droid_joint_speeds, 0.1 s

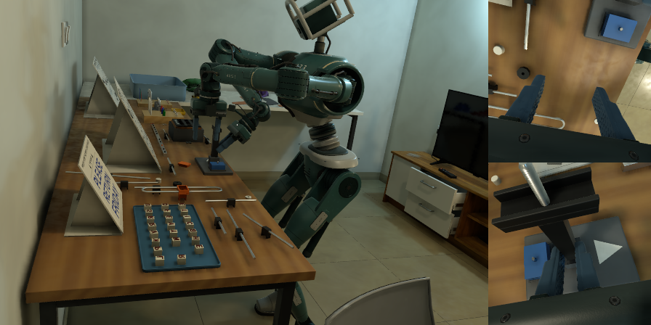R joints 103 -5 -125 121 46 -85 140, 380 19 76, 72 0 -69, 0 -100 0, 15. L joints 97 38 -97 100 95 -86 -29, 467 152 155, 1 -1 -100, -100 0 -1, 59. Torso joints 354. Base. Camera 797 1496 509, -32 -90 -30, -95 30 11

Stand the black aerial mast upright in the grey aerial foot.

[-0.03, -0.01, -0.02, -0.02, -0.02, 0.01, 0.00, 1.00, 0.00, 0.00, 0.00, -0.01, 0.00, 0.00, -0.01, 0.47, -0.001, 0.000, 0.000, 0.00]
